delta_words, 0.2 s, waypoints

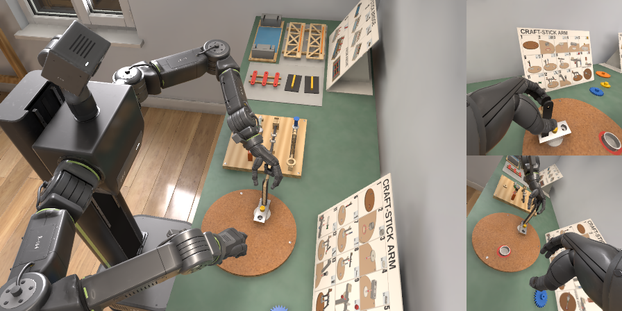R -52 816 375, 0 100 0, 71 0 70, 47, tips 13 10 104, 20 69 106, 5 69 105, -9 34 55, -18 33 50. L 50 890 625, -16 73 -67, -97 3 26, 38, tips 12 -14 104, 19 -65 105, 5 -65 105, -8 -34 52, -18 -33 47. Base. Camera 1014, -4 77 64, 100 5 0

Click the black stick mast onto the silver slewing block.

R right 0 open 1t500500500i500500500r500500500l500500500 L up 1 away 1 tipaway 0t500501500i500500500m500500500r501500504l500501502 B500500500
